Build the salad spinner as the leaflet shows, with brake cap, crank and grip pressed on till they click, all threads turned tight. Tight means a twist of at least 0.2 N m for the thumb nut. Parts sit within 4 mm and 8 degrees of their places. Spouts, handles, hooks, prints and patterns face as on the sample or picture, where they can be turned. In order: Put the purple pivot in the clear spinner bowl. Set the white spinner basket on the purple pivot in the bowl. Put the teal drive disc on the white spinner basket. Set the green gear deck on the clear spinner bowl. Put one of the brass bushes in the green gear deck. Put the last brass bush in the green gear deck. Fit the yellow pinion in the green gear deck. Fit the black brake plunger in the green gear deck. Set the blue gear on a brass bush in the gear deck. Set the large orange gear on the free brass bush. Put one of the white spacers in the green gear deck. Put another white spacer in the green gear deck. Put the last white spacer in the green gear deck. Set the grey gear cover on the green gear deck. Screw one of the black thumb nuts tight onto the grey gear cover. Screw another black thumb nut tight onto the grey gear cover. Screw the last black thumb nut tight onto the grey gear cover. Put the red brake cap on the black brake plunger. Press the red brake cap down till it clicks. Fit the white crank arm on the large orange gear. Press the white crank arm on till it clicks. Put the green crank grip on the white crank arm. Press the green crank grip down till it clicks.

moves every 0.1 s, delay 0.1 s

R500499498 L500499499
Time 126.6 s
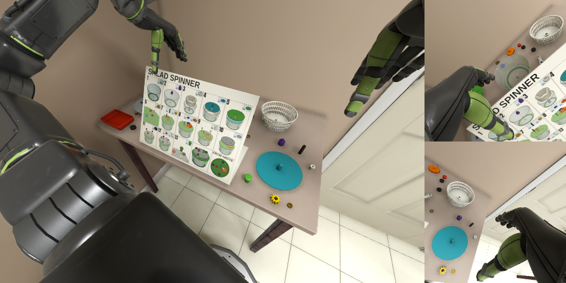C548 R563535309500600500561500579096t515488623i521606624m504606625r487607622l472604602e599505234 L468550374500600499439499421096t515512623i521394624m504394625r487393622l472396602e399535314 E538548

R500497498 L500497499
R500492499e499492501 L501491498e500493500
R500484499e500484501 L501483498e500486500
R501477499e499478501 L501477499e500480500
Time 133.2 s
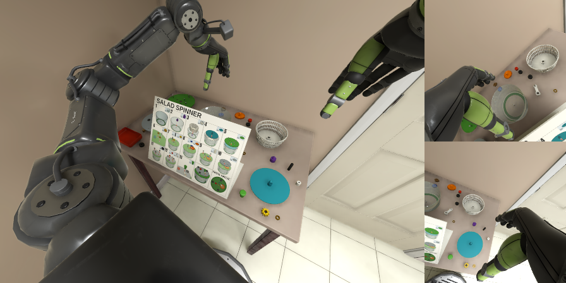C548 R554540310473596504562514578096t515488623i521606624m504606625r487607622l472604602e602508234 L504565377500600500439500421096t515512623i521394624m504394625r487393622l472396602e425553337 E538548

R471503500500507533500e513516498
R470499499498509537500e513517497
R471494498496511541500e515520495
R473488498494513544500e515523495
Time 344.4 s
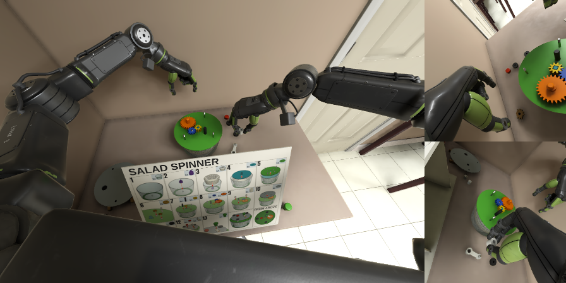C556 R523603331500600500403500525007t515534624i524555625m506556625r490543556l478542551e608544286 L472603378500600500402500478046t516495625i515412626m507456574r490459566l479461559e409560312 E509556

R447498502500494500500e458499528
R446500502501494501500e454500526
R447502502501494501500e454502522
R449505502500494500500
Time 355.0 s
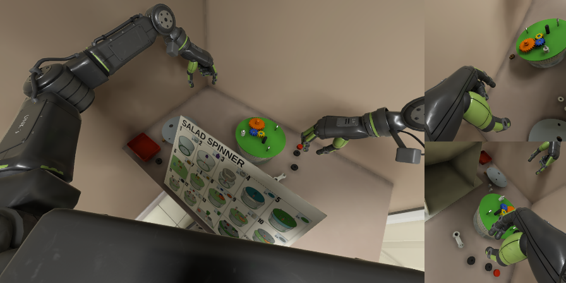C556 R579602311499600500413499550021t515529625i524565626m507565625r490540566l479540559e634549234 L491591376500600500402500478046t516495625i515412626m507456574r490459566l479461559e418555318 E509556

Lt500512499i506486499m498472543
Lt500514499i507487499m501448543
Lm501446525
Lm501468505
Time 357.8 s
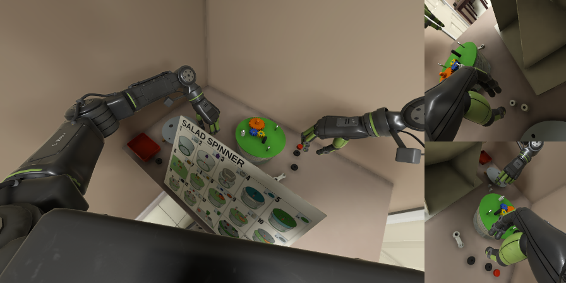C556 R579602311499600500413499550021t515529625i524565626m507565625r490540566l479540559e634549234 L495630349500600500422500563027t515474625i524433625m506432625r490460566l479461560e425575315 E509556

L498503499500502500500
hold
L499499499
hold
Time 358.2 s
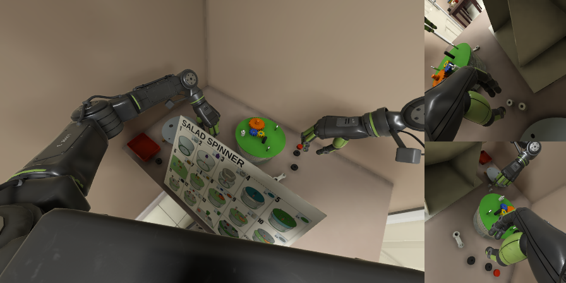C556 R578602311499600500413499550021t515529625i524565626m507565625r490540566l479540559e634549234 L495633348500600500425500566027t515474625i523433625m506432625r490460566l479461560e426576316 E509556

L499501499
L500505497
L500512496
L500520496501500500500
L500524497
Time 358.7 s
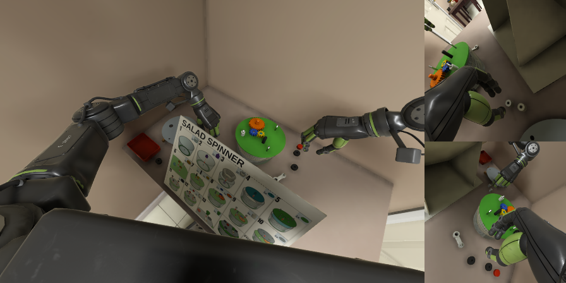C556 R579602311499600500413499550021t515529625i524565626m507565625r490540566l479540559e634549234 L495636348500600500425500566027t515474625i523433625m506432625r490460566l479461560e427578315 E509556

L500523498
L499518498e506505500
L499511499500500500500
L499504500
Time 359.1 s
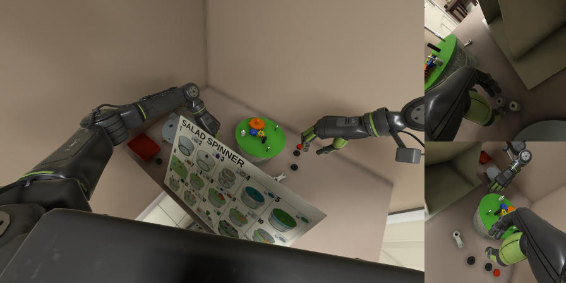C556 R579603311499600500413499550021t515529625i524565626m507565625r490540566l479540559e633549234 L495646347500600500425500566027t515474625i523433625m506432625r490460566l479461560e429582314 E509556

L499501499
hold
L499499499
hold
Lt500493500i500505500m500505500
hold
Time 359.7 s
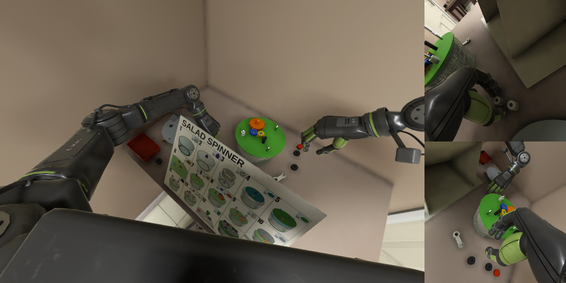C556 R578603311499600500413499550021t515529625i524565626m507565625r490540566l479540559e633549234 L495647347500600500425500566027t515474625i523433625m506432625r490460566l479461560e429582314 E509556

Lt500494500i500505500m500505500
Lt500495500i500505500m500505500
Lt500495500i500505500m500505500
Lt500495500i500505500m500505500
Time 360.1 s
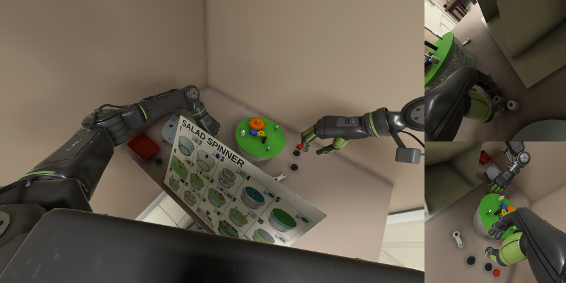C556 R578603311499600500413499550021t515529625i524565626m507565625r490540566l479540559e634549234 L495647347500600500425500566013t515467625i524439625m506439625r490460566l479461560e429582314 E509556

Lt500498499i500501499m500501499
Lt500493498i499502499m500502499r500500499
Lt501489496i499504498m500504498r500500497l501500497
Lt501488496i499506499m500506498
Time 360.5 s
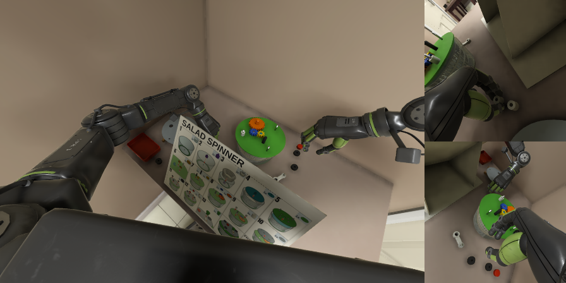C556 R578603311499600500413499550021t515529625i524565626m507565625r490540566l479540559e633549234 L495647347500600500425500566010t515465625i524441625m506440625r490460566l479461559e429582314 E509556

Li499506498m500506497r500500497
Li499507498r500500497l501500497
Lr500500497
Li499506498r500500497l500500498
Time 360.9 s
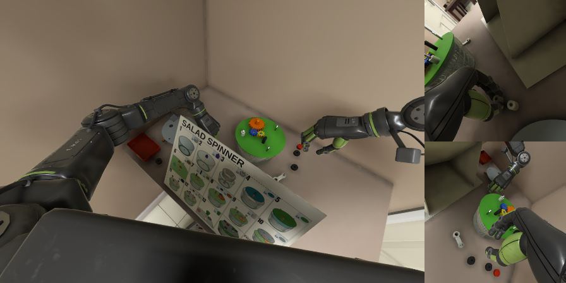C556 R578603311499600500413499550021t515529625i524565626m507565625r490540566l479540559e634549234 L495647347500600500425500566007t515464624i524441625m507441625r490460562l479461556e429582314 E509556

L499498499t502489497r500500497l500500498
L499494499
L499486499
L500474500r499499498l500499499
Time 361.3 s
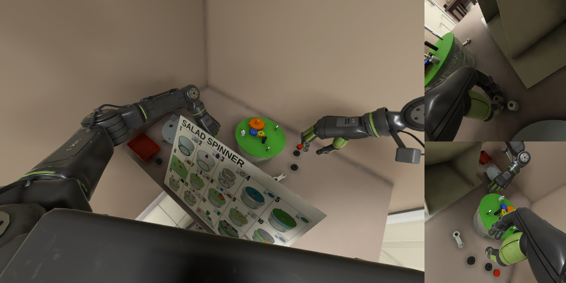C556 R578603311499600500413499550021t515529625i524565626m507565625r490540566l479540559e633549234 L495646347500600500425500566007t515464624i524442625m507441625r491460559l479461553e429582314 E509556

L501464502500498500500
L504456505500494500500
L509453508500490500500t503489496r500499499l500499499
L514453512500486500500e503478508
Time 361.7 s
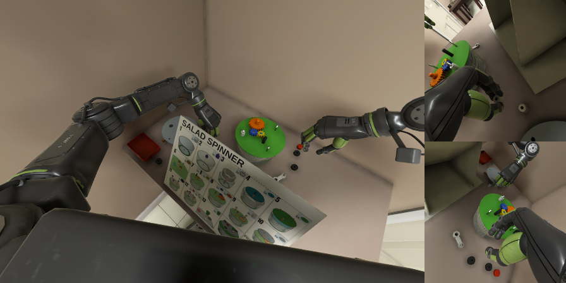C556 R579603311499600500413499550021t515529625i524565626m507565625r490540566l479540559e634549234 L496632348500600500423500563007t515464624i524442625m507441625r490459557l479460552e426576316 E509556

L519456516500484500500e508478508
L523459519500483499500r500498499l500499499e514479509
L528464519500483499500
L533469519500483500500
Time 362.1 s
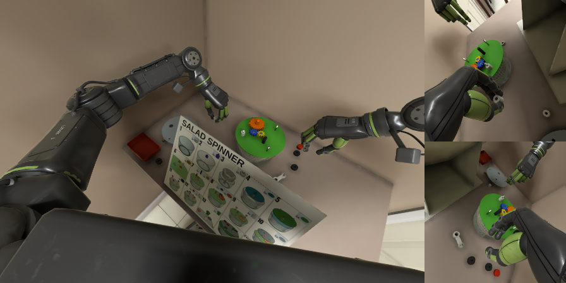C556 R579603311499600500413499550021t515529625i524565626m507565625r490540566l479540559e634549234 L505614355500600500410500544007t516464624i524442625m507441625r490458556l478459551e429567319 E509556

L538476518500482500500
L542484514500482500500
L545490509501483500500
L547495502501483499500e532493501
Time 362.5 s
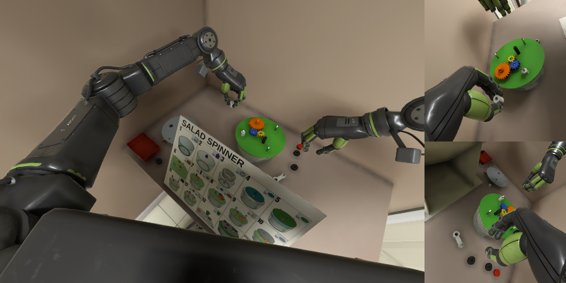C556 R578603311499600500413499550021t515529625i524565626m507565625r490540566l479540559e633549234 L521603363499600499402500519007t516464624i524442625m507441625r490457556l478458550e442561322 E509556

L547498495501483499500e529492500
L543501489501484500500
L539502485501486500500
L534503481501487499500
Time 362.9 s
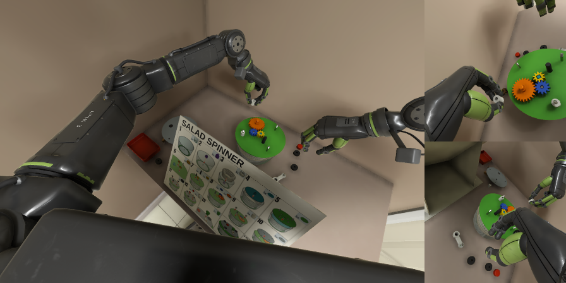C556 R578603311499600500413499550021t515529625i524565626m507565625r490540566l479540559e633549234 L541602362499600500400499495007t516464624i524442625m507441625r490457556l478458550e454558322 E509556

L530503479501487499500
L527504478500488499500
L524505479500489500500
L521508481500490500500
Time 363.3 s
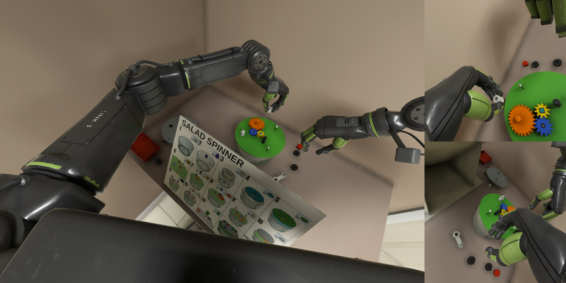C556 R578603311499600500413499550021t515529625i524565626m507565625r490540566l479540559e633548234 L555604354500600500403500476007t516464624i524442625m507441625r490457556l478458550e461557321 E509556

L516510484500492499500e511498497
L509511489500494499500e508500498
L503508494
L499504497500499500500
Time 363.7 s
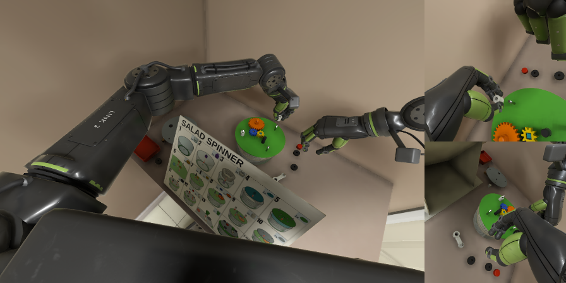C556 R578603311499600500413499550021t515529625i524565626m507565625r490540566l479540559e633548235 L562609348500600500407500464007t516464624i524442625m507441625r490457556l478458550e466557320 E509556

L498500499
hold
hold
L499501498
L499504496
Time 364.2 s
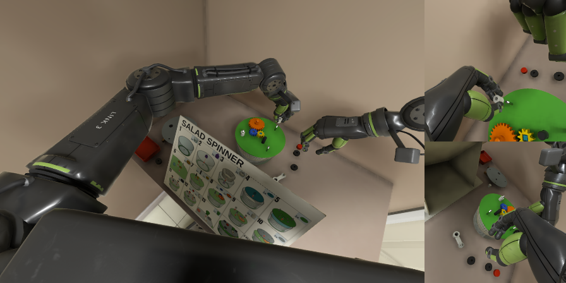C556 R578603311499600500413499550021t515529625i524565626m507565625r490540566l479540559e633548235 L563610347500600500407500463007t516464624i524442625m507441625r490457556l478458550e466557320 E509556

L499506495500500499500
L498505496
L498505498
L499505499
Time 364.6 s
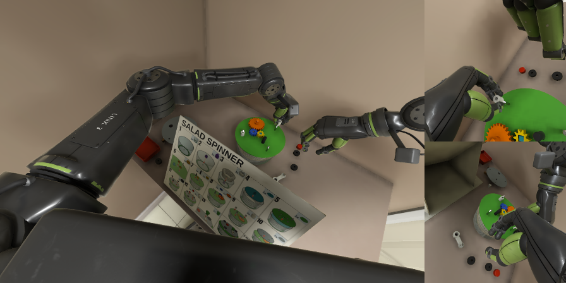C556 R578603311499600500413499550021t515529625i524565626m507565625r490540566l479540559e633548235 L563613346501600500407501463007t516464624i524442625m507441625r490457556l478458550e465559320 E509556

L499506499
L499508499
L499511499
L499512499
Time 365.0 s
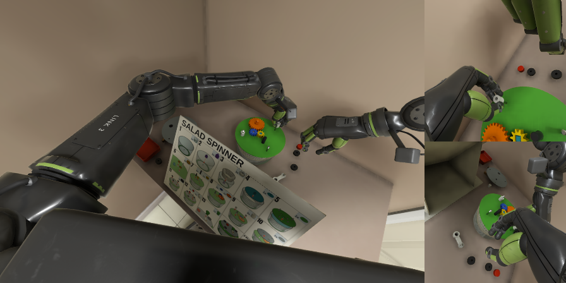C556 R578603311499600500413499550021t515529625i524565626m507565625r490540566l479540559e633549235 L563616346501600500407500463007t516464624i524442625m507442625r490457556l478458550e466561320 E509556

L499510499
L498505499
L498503499
L499503499i498507498m499504499
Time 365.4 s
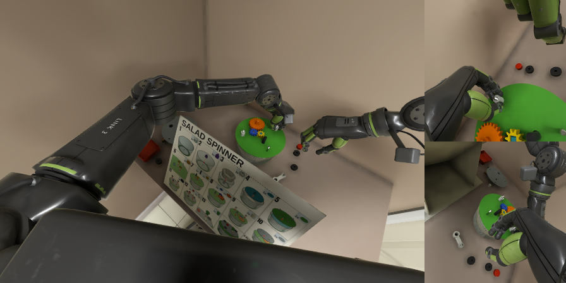C556 R578603311499600500413499550021t515529625i524565626m507565625r490540566l479540559e633548234 L563620346501600500407501464007t516464624i524442625m507442625r490457556l478458550e466563319 E509556

hold
hold
Lt502493498i499505498m500502499
Ll500500501
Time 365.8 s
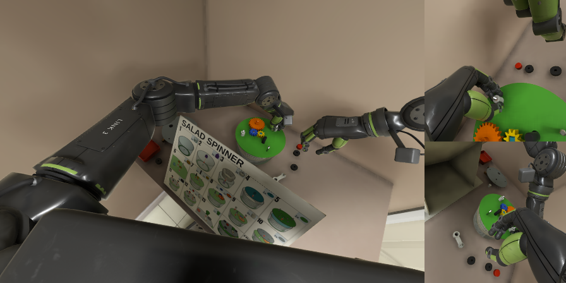C556 R578603311499600500413499550021t515529625i524565626m507565625r490540566l479540559e633549235 L563621346501600500407501463007t516464624i524442626m506442625r490457556l478458550e466564319 E509556

R500498499 Lt502495498i499504498
R504496498 Lt500498500i500501500m500501500l501500500
R510494498 Lt500501500i500499500m500499500l500500499
R521492496 L498495499t500502500i500497500m500497500
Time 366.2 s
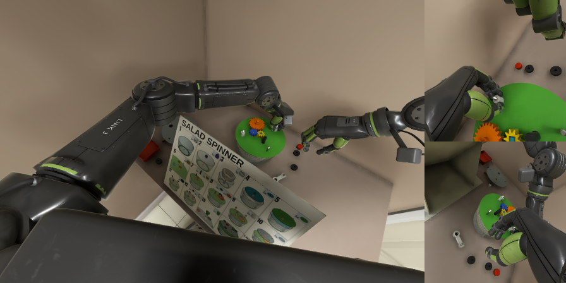C556 R579602310499600500413499550021t515529625i524565626m507565625r490540566l479540559e633549234 L563622346501600500407501463008t516465624i524441625m506442625r490457556l478458551e466564319 E509556

R531492495 L498489499t500504500i500495500m500495500
R535494494 L499479499t500509500i500490500m500490500r500502504l501502504
R534497494500500499500 L497472499500501500500t500507500i500493500m500493500r500501504l501501503
R526500495 L490469499500504500500i500497500r500502507l501502506
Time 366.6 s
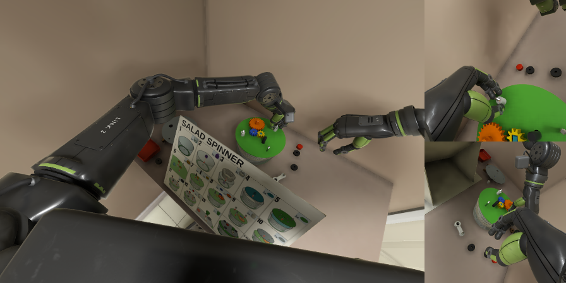C556 R591600309499600500413499550021t515529625i524565626m507565625r490540566l479540559e633549228 L563617346501600500407501463019t515470624i524435625m506436625r490458557l478459551e466562319 E509556

R516501497 L482472499500508500500r500501504l500501503e484487505
R506500499 L474479500499513500500r500500503e479492505
L467486500499516500500r500500502l500500502e473499504
R499499499 L463491499500517500500r500500502e471504503
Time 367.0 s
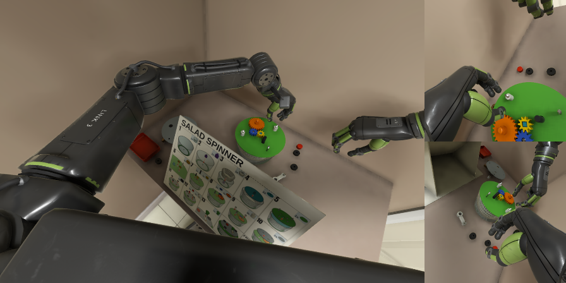C556 R599600308500600500413500550021t515529625i524565626m507565625r490540566l479540559e633549225 L556606346500600500403500474027t515474624i524432625m506432625r490459563l478461556e458557322 E509556

L463494499500518500500r500500502e471505501
L463495499500518500500r500500502l501500502
R499499499 L463497499500518501500
L462498499500518501500
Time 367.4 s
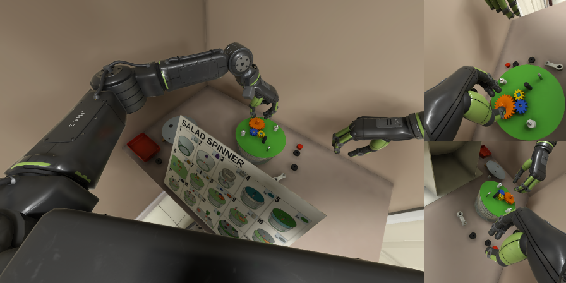C556 R600600307500600500413500550021t515529625i524565626m507565625r490540566l479540559e634549225 L541603346501600500400501500027t515474624i524432625m506432625r490459565l478461558e445558322 E509556

L462499500500518500500
L461499500500518500500
L462501499500518501500
L463503499500518501500
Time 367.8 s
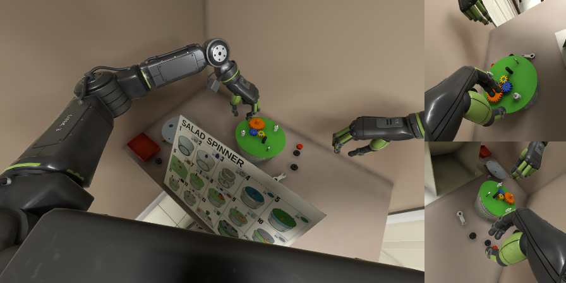C556 R600600308500600500414500550021t515529625i524565626m507565625r490540566l479540559e634549225 L525603346501600500404501527027t515474624i524432625m506432625r490459566l479461559e435561321 E509556

L464506500500518500500e488502498
L466511500500518500500
L468516500500517501500
L471521499500518501500
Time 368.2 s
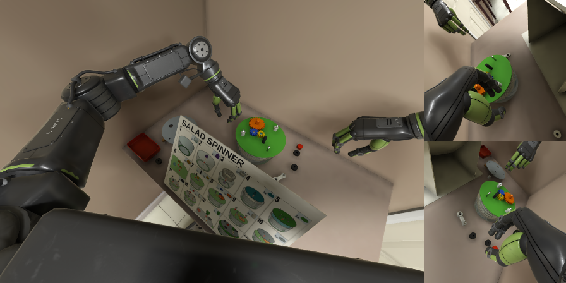C556 R600600308500600500413500550021t515529625i524565626m507565625r490540566l479540559e634549225 L510606346501600500414500551027t515474624i524432625m506432625r490459566l479461559e429563320 E509556

L473524499500518500500
L476527499500518500500
L477529499500518500500
L479530499500518501500
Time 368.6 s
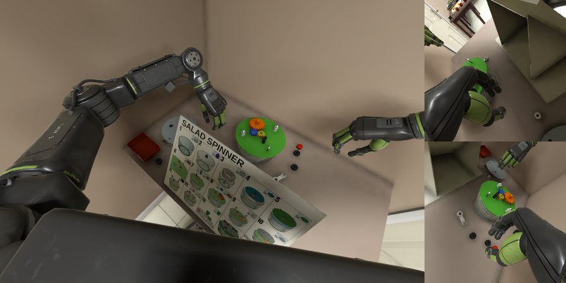C556 R600600308500600500413500550021t515529625i524565626m507565625r490540566l479540559e634549225 L498617346500600500431500572027t515474624i524432625m506432625r490459566l479461559e427568318 E509556

L480531499500517501500
L483530500500517500500e509507499
L485528499500516500500
L489521499501512500500
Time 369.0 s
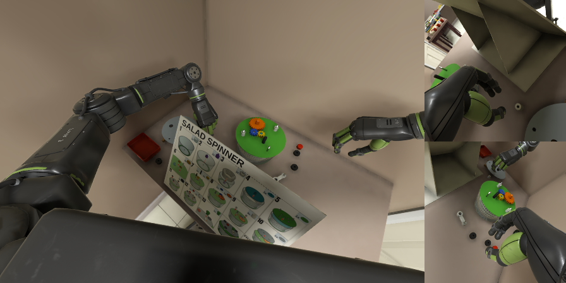C556 R600600308500600500413500550021t515529625i524565626m507565625r490540566l479540559e634549225 L490630346500600499452501588027t515474624i524432625m506432625r490459566l479461559e430573318 E509556

L492514499501508500500
L496506499
hold
hold
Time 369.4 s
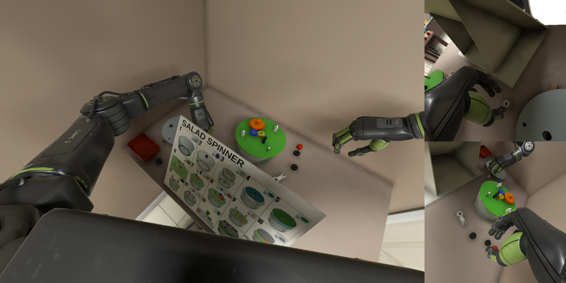C556 R600600308500600500413500550021t515529625i524565626m507565625r490540566l479540559e634549225 L487637346500600500464500593027t515474624i524432625m506432625r490459566l479461559e432575317 E509556

L499503500
L499507500
L500513499
L500517499
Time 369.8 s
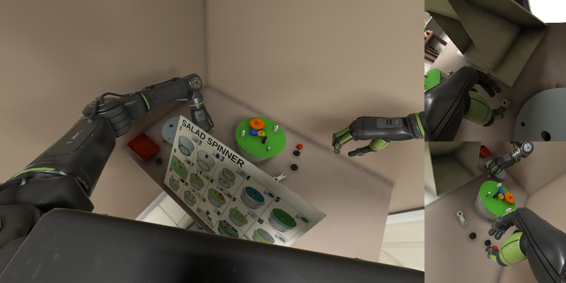C556 R600600308500600500414500550021t515529625i524565626m507565625r490540566l479540559e634549225 L487640346500600500464500593027t515474624i524432625m506432625r490459566l479461559e433576317 E509556

L499517499
L499513499
L499507499
L499504499
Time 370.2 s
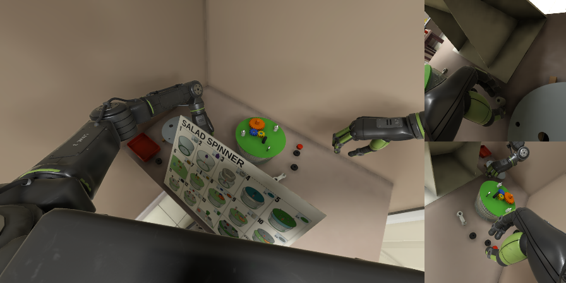C556 R600600308500600500414500550021t515529625i524565626m507565625r490540566l479540559e634549225 L487646346500600500463500593027t515474624i524432625m506432625r490459566l479461559e435579317 E509556

hold
hold
hold
Lt500495500i500505500m500505500
hold
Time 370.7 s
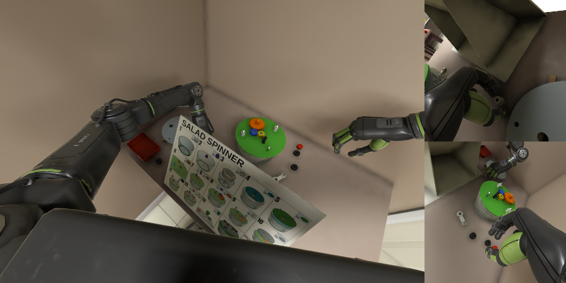C556 R600600308500600500413500550021t515529625i524565626m507565625r490540566l479540559e634549225 L487647346500600500463500593027t515474624i524432625m506432625r490459566l479461559e436579316 E509556

Lt500495500i500505500m500505500
Lt500496500i500505500m500505500
Lt499496500i500505500m500505500
Lt499496500i500506500m500505500
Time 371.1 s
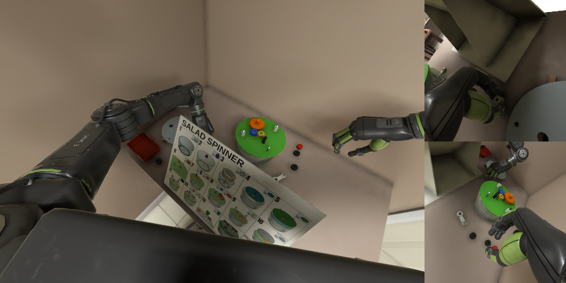C556 R600600308500600500413500550021t515529625i524565626m507565625r490540566l479540559e634549225 L487647346500600500463500593013t516467624i524439626m506439625r490459566l479461559e435579316 E509556

Lt500496500i500506500m500505500
Lt500501500i500500499m500505500
Lt501496499i499503499m500501499
Lt501491497i499504498m500501498r500500498l500500499
